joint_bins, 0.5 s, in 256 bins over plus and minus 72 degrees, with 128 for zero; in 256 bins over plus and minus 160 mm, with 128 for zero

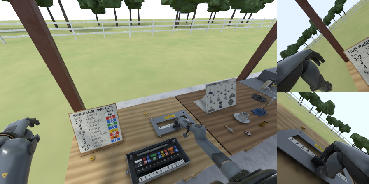R joints -4 38 -4 55 -58 19 91, 519 -503 37, 31 0 -95, 95 1 31, 19, tips 17 29 123, 25 64 124, 6 63 124, -13 40 67. L joints -4 19 4 133 1 -75 22, 520 361 362, 33 11 -94, -90 -24 -35, 69, tips 17 -4 124, 27 -89 125, 6 -89 124, -13 -40 67. Torso joints 889. Base. Camera 131 -25 797, 76 -24 -61, -30 -95 0

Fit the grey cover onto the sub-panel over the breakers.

128 128 128 129 128 128 128 35 128 131 128 128 126 128 128 130 128 128 128 128 128 128 128 128 128 128 128 182 128 128 128 128 128 128 128 128 128 128 128 128 128 128 128 128
